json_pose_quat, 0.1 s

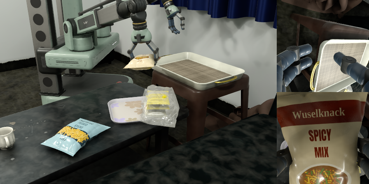R 494 -528 618, 10 5 -99, 99 -5 10, 80, tips 0 -49 146, 12 48 147, -12 48 147. L 603 3 653, 46 -35 -82, 66 -49 57, 34, tips 0 26 145, 12 -25 147, -12 -25 147. Camera 739 -1762 1020, -20 89 -40, 98 21 -2
{"right": {"position": [0.494, -0.528, 0.618], "rotation": [0.017, 0.724, 0.687, 0.055], "gripper": 0.080, "thumb": [0.000, -0.049, 0.146], "index": [0.012, 0.048, 0.147], "middle": [-0.012, 0.048, 0.147]}, "left": {"position": [0.603, 0.003, 0.653], "rotation": [0.270, 0.853, 0.427, 0.133], "gripper": 0.034, "thumb": [0.000, 0.026, 0.145], "index": [0.012, -0.025, 0.147], "middle": [-0.012, -0.025, 0.147]}}

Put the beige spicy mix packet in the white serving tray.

{"right": {"position": [0.553, -0.494, 0.619], "rotation": [0.018, 0.775, 0.627, 0.079], "gripper": 0.065, "thumb": [0.000, -0.047, 0.146], "index": [0.012, 0.046, 0.147], "middle": [-0.012, 0.046, 0.147]}, "left": {"position": [0.603, 0.002, 0.653], "thumb": [0.000, 0.025, 0.145], "index": [0.012, -0.026, 0.147], "middle": [-0.012, -0.026, 0.147]}}
